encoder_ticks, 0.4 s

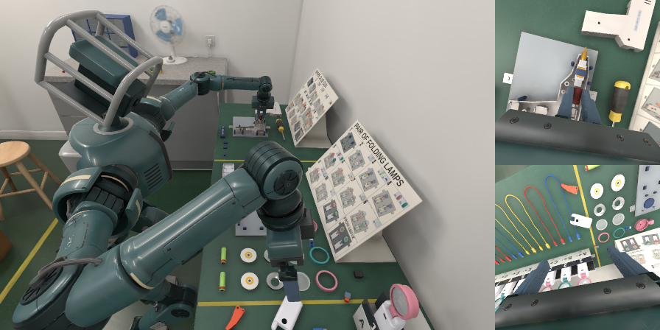R joints 138 61 -109 87 -76 102 -150, 467 -390 288, 25 -2 -97, 9 100 0, 110. L joints 107 62 -113 60 81 -86 -93, 504 607 71, 0 34 -94, 100 1 0, 16. Torso joints 263. Base. Camera 366 -644 695, 5 79 -61, 100 -3 4
3622,2741,803,3038,1186,3207,339,110,3265,2753,762,2725,2970,1068,991,16,263,0,0,2048

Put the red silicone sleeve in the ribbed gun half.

3622,2742,802,3039,1186,3207,339,110,3254,2757,763,2730,2967,1082,997,14,263,0,0,2048
